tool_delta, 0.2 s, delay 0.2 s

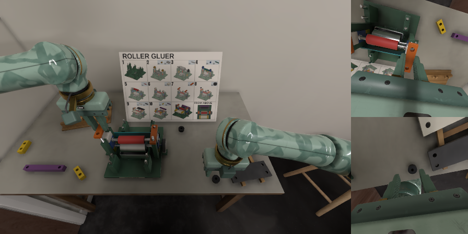R 133 475 177, -1 100 0, 100 1 0, 46. L -236 363 280, 0 100 0, -100 0 0, 19. Base. Head 0 49. Camera 535, 0 75 66, 100 0 0

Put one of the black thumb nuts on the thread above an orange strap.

R496508512499500500500 L499500500500500500481 B500500500
